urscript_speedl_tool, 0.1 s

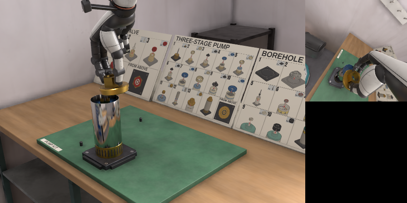R -122 314 1011, 10 99 -6, -55 11 83, 41, tips 21 36 176, 34 98 178, 9 98 178, -15 61 79, -31 60 72. Base. Camera 594, -1 36 93, 100 4 0

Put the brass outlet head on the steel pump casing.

speedl(in_tool([0.008, 0.089, -0.020, -0.01, -0.07, -1.14]), a=5)
rq_move(207)
set_thumb([0.000, 0.000, 0.000])
set_index([0.000, 0.000, 0.000])
set_middle([0.000, 0.000, 0.000])
set_ring([0.000, 0.000, 0.000])
set_little([0.000, 0.000, 0.000])
set_base([0.000, 0.000, 0.00])
